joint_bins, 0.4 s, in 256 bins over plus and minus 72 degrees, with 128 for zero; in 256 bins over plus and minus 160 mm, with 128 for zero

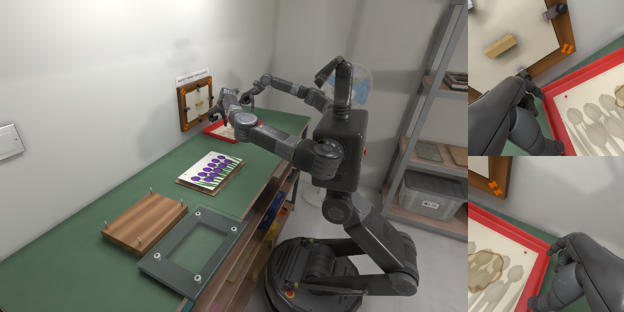R joints 99 57 -75 68 84 -66 20, 649 -417 99, 2 21 -98, 99 -11 0, 52, tips 15 1 125, 15 93 125, 6 44 74, -10 40 66, -21 39 59. L joints 104 -7 -83 43 70 -63 52, 680 -128 98, -2 -23 -97, -99 11 0, 52, tips 15 -1 124, 15 -93 125, 6 -44 74, -10 -40 66, -22 -39 59. Torso joints 197. Base. Camera -22 1012 652, 40 -77 -50, -88 -47 1

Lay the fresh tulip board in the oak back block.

128 128 128 128 128 128 128 140 128 128 128 128 128 128 128 128 128 128 128 128 128 128 128 128 129 128 129 128 128 128 140 128 128 128 128 128 128 128 128 128 128 128 128 128 128 128 128 128 128 128
